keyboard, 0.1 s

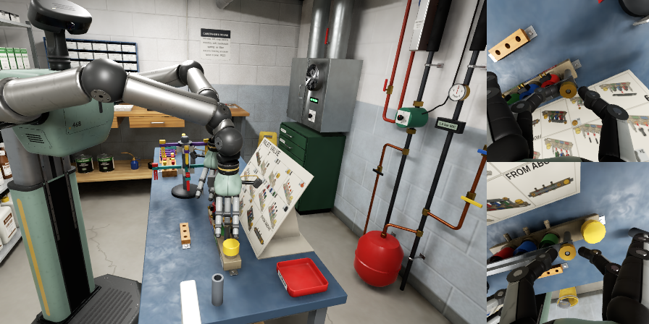R -27 440 716, 1 100 -1, 4 -1 -100, 32, tips 0 -26 145, 23 98 133, 0 24 147, -23 99 133. L -80 439 914, 0 100 1, 29 -1 96, 32, tips 0 26 145, 23 -102 129, 0 -24 146, -23 -102 130. Base. Camera 564, 2 35 94, 100 -5 0

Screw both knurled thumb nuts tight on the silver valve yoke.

R> w1 index 0 2 -2 L> x1
